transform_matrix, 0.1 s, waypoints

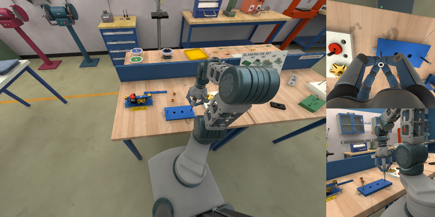R 415 -177 107, 0 0 -100, 71 70 0, 10, tips 0 -13 157, 14 0 157, 0 16 157, -14 0 157. Base. Camera 11 144 683, 58 -15 -80, -25 -97 0
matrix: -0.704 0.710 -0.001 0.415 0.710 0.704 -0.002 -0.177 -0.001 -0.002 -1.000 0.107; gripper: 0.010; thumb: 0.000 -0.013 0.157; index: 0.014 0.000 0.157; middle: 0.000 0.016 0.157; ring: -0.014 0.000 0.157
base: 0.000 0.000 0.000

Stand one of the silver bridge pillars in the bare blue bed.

matrix: -0.704 0.710 0.001 0.415 0.710 0.704 -0.002 -0.177 -0.002 -0.001 -1.000 0.081; gripper: 0.000; thumb: 0.000 0.000 0.150; index: -0.006 0.000 0.145; middle: 0.000 -0.005 0.146; ring: 0.005 0.000 0.146
